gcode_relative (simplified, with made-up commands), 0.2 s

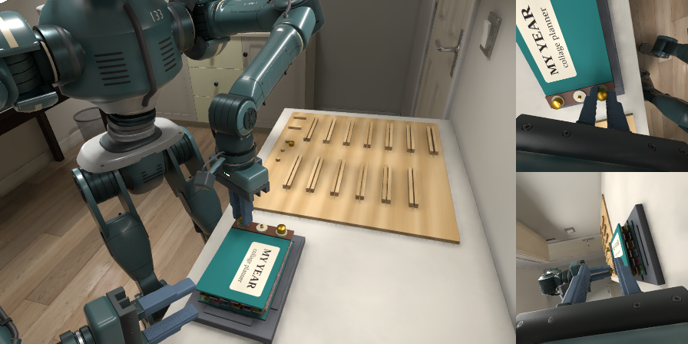R 557 -209 105, 7 99 -14, 5 -14 -99, 40. L 452 -18 77, 0 -1 -100, -100 1 0, 15. Base. Camera 863 -327 521, -63 54 -56, 68 73 -6

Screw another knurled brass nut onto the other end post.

T2 G91 G1 X-1.2 Y1.1 Z-0.8 A0.0 B0.0 C0.0 S0.0
